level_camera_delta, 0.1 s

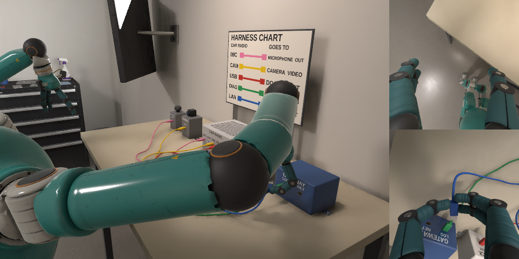R 176 358 599, -6 100 -2, -90 -4 43, 7, tips 0 -14 129, 12 8 130, -12 12 131. L -520 267 1054, 12 97 23, 89 0 -46, 126, tips 0 75 145, 12 -74 147, -12 -74 147. Base. Camera 432, 0 31 95, 100 0 0

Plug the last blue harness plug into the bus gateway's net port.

R521510500499538500493t500513493i500491495m500488494 B500500500
